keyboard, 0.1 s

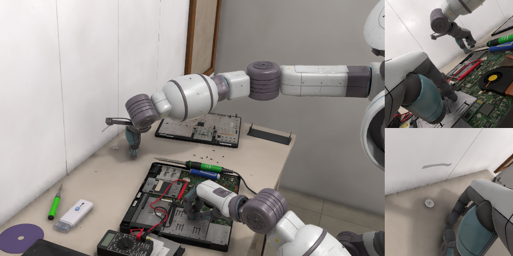R -148 783 1318, -1 100 2, -13 -2 99, 4, tips 24 40 134, 27 73 135, 9 55 80. L 71 746 949, -36 88 31, 67 48 -57, 0, tips 20 -54 149, 32 -65 155, 5 -63 154. Camera 782, 4 45 89, 100 -8 0

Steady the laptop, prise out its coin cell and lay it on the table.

R> a1 r4
